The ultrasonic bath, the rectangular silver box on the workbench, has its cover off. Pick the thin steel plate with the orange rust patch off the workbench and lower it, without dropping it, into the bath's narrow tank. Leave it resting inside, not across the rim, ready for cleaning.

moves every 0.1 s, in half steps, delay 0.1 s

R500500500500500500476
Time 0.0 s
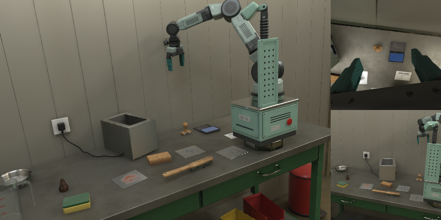C515 R516541656500598520572486568094e592470620

R494504487499496502500
R484508469500492504500
R470516445500486507500
R462522424500480507500
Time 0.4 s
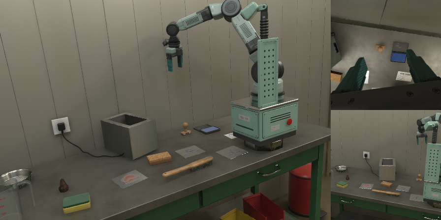C515 R512543650496598520568488573070e592470618

R454524409499476509500
R451526403498476511500
R448528396497474512500
R448528399498474511500
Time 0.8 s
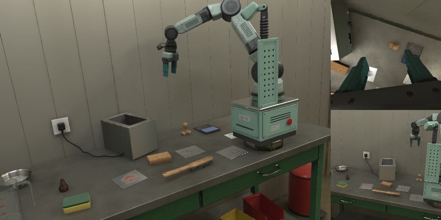C515 R502549629485597517554493584070e589469614

R448526399500474512500
R448528399499474513500
R448528399497474512500
R450528397498474511500
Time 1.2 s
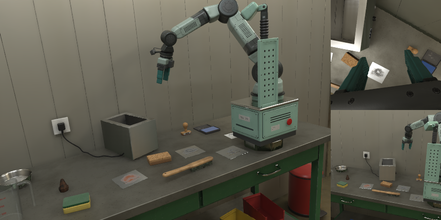C515 R491555608474596513538498593070e582471611

R450526400498474511500
R450526397498474511500
R448526399499474513500
R448526396499474513500
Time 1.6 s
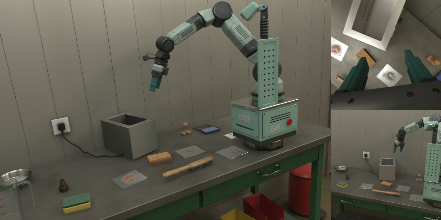C515 R480561586465593506519501598070e573476606

R450526400498474511500
R451530399498474511500
R453534404499476513500
R453542407497476512500
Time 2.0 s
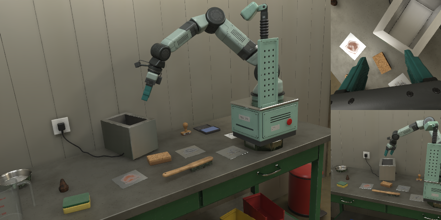C515 R470567564457590498500502600070e562483600

R455552408498476511500
R458558414499478509500
R462566416499480509500
R464574425498480511500
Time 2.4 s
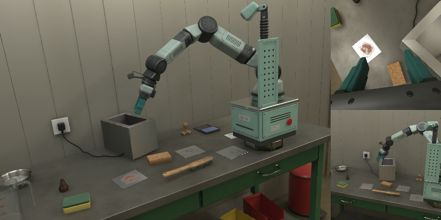C515 R460580545452587490483502599070e550494592

R466582433499482509500
R469590439499484509500
R473596444500486507500
R476598451499488506500
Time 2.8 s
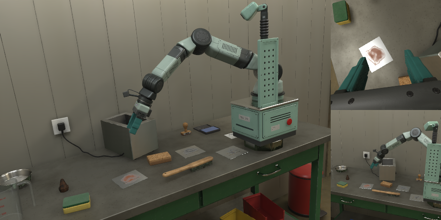C515 R454599531449584483471501596070e541509582

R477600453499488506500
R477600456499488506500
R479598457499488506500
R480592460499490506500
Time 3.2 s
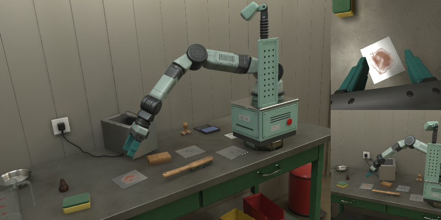C515 R449620521447582478462501593070e536527574

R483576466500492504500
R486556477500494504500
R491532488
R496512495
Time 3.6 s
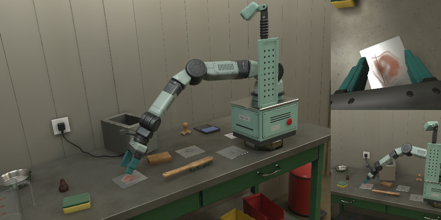C515 R447633515446581475458500591070e534541569

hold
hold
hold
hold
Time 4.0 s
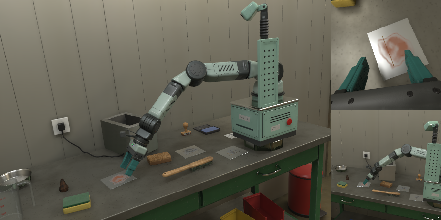C515 R446633515446580475458500591070e534541569

hold
R497500501
R487500506
R474500512
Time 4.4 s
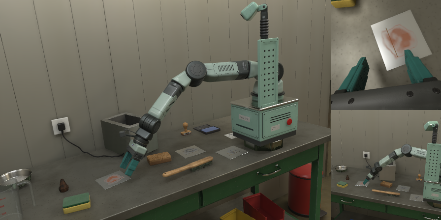C515 R445633516446580475458500591070e534542569

R463500520
R455502524
R462502521
R473502514
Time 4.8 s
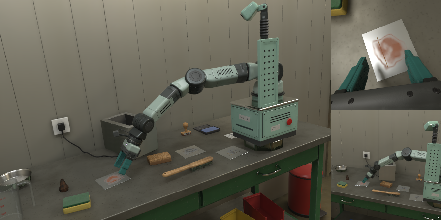C515 R437633520446581475458500591070e534553571

R484500507
R493500503
hold
hold
R500514500
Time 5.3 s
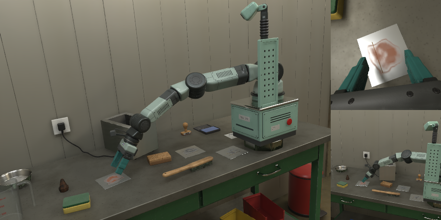C515 R435633521446581475458500591070e534555570

R497528501
R498534499
R498530499
R500524500
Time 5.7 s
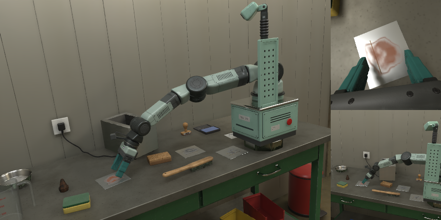C515 R435638521446581475458500591070e535562567

R500518500
hold
hold
R516508484503498499500
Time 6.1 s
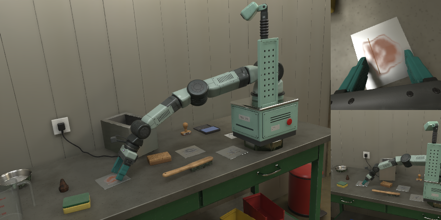C515 R434640521446580475458500591070e536564567

R536508468
R558508451500496500500
R572508443500494500500
R580508436501492498500
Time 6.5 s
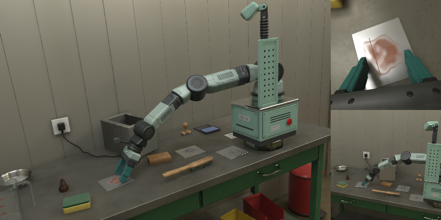C515 R442640514446580474457500590070e534552566

R582508437502494497500
R581508439502494497500
R574508442501494498500e527450423
R561508453
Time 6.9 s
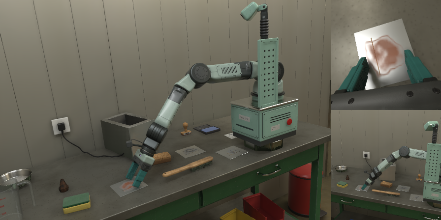C515 R458640501447580472453500588070e538538553

R547508465501498498500
R528508484
hold
hold
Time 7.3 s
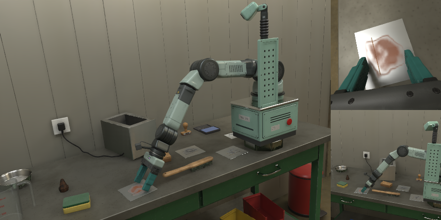C515 R465640495448580471452500588070e543535544

hold
R514508488501496498500
R524508472501494498500
R538508455501490498500
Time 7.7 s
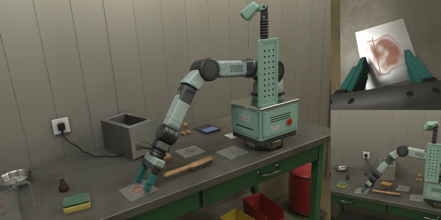C515 R466640492448580470450500587070e543535542

R547508449501488498500e508498484
R551508446501488498500e505500491
R549508450500490500500e506502490
R541508459500492500500e507502485
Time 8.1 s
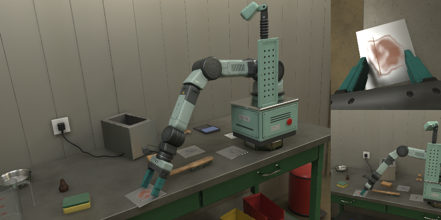C515 R475640481451580466444500583070e545534540

R530508469501494498500e505504487
R516508484e505504491
Re503504495
hold
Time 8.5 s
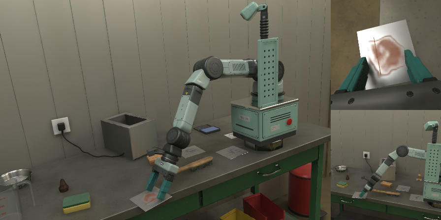C515 R479640477452580465442500581070e546534538

hold
Re495508509
Re484514527
R504508500e475522541
Re473528549
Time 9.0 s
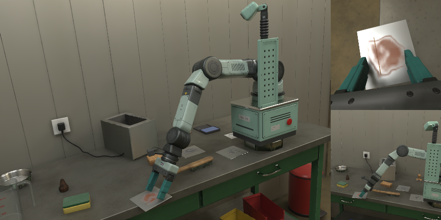C515 R479640477452580465442500581070e543535543

Re475534550
Re477538549
Re479542546
R504508500e482546545
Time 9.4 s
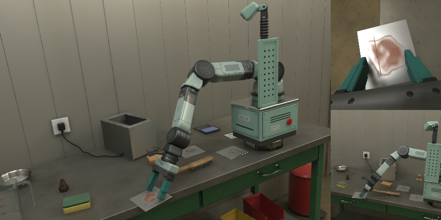C515 R479640477452580465442500581070e538542554

Re486550543
Re489554542
Re492558540
R503508499500498500500e496562535
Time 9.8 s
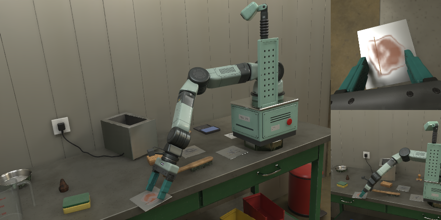C515 R479640477452581465442500581070e535553563

Re499564532
R502500501503498502500e501546522
R502480501509498505500e500508504
R504468500515498509500e499478490
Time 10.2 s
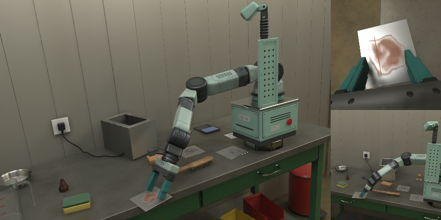C515 R479640477451581466441498580070e535560567

R509470496522496513500e500468472
R516482493529494517500e506472459
R520488491531492518500e509478450
R521492489533492520500e513482447
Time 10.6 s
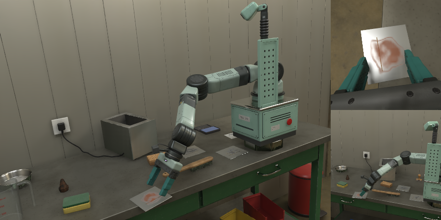C515 R482634476444580478439478576070e536555560

R520494491533494520500e514486445
R522494490532494521500e518490443
R521494492532494521500e520494444
R522494490533494520500e522496443
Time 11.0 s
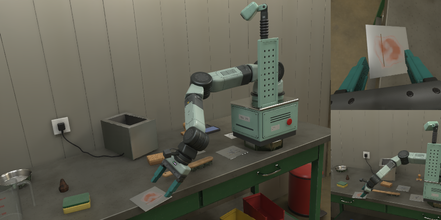C515 R486633474433574493441452565070e540552548

R521492489533494520500e525498443
R522492487533494520500e528502445
R523492488533494520500
R522494490532494521500
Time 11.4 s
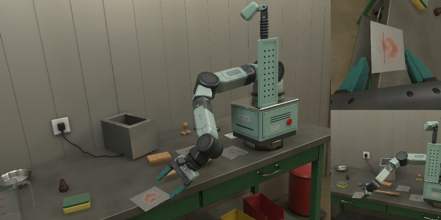C515 R491631472423563506447430547070e545552536

R521494489532492521500
R518502490533492520500
R514512492533494520500e536536456
R508526495531494518500
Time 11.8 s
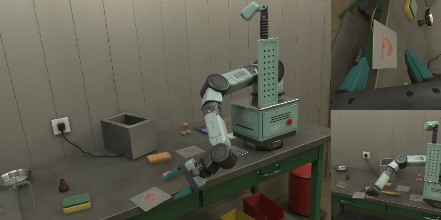C515 R495631470414548515456414526070e553557526

R497538501529494517500
R482532503521496515500
R468520507511498509500
R460506509
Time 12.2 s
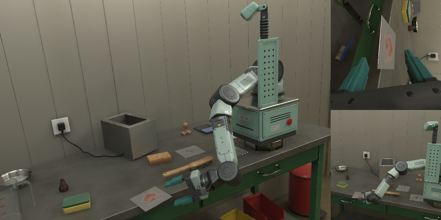C515 R493638470408535520466406508070e559567521

R460502509
R470502508
hold
hold
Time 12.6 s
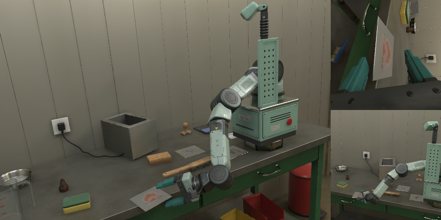C515 R485638472408534520467406507070e559568522

hold
hold
R500498500500500500460
R500496500500500500460
R500494500500500500460
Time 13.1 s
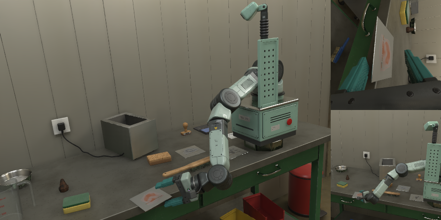C515 R486638472408534520467406507070e559568522

R500492500500500500460
R499490502500500500460
R499488502500500500464
R497484501
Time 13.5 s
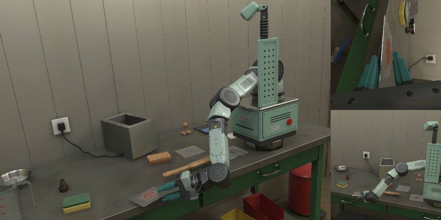C515 R486636472408534520467406507014e558566522

R498482499
R501484498e489486510
R503484499
R501470503498502496500
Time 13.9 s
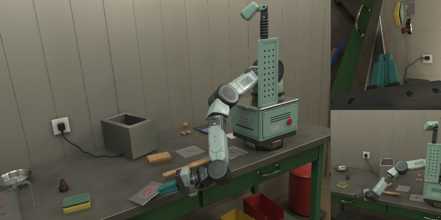C515 R485632472408533520468406507002e556563523

R497452505494506499500
R491434523489512503500
R484422542484518504500e468438534
R477418561478522506500e461438549
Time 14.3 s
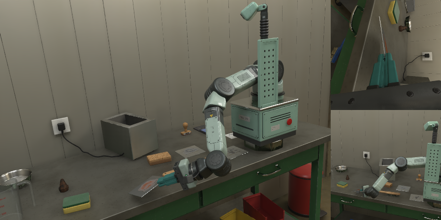C515 R484621475409535523468406515002e551551528

R475424569475526506500e464442553
R472424574475528506500e470442554
R471426576475528506500e473444556
R472424579475528506500e476446560
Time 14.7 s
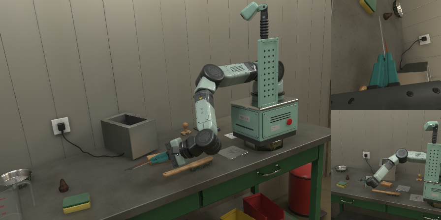C515 R479605490413537534476410537002e544539540

R474426575475526506500
R473426577475528506500
R475430573475528506500
R471426576475528506500e490456559
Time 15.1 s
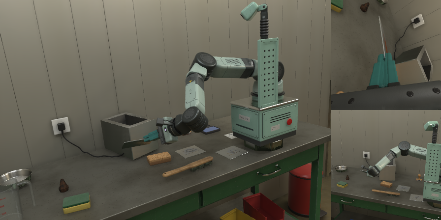C515 R473589506420541543489419557002e540527552

R473430577475526506500e491462562
R473438577475528506500e495466560
R473444577475528506500e498468555
R473452577477526507500e499474553
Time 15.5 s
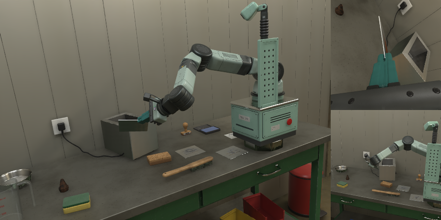C515 R467575523428548550505431572002e539519566

R472458579477526507500e499478553
R470464582475528506500e500482554
R472472579475526506500e500488551
R472480579477526507500e500494551
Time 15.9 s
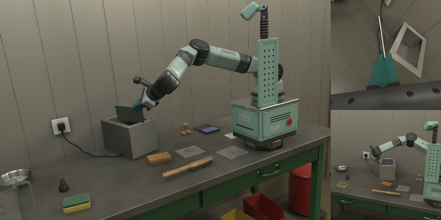C515 R461567540436555554523446581002e539516577

R471484583477528507500e501498549
R471492583475528506500e501502549
R470496582475526506500e500504547
R469500584475526506500e500508547
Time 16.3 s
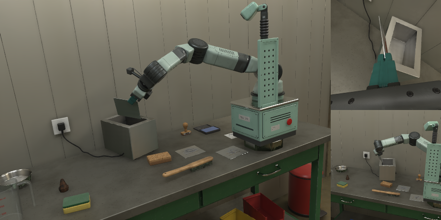C515 R455564557445562556542463583002e539516588

R469502584475526506500e500510542
R470502585475526506500e500512539
R471500583477526507500e500514535
R472500579478526506500
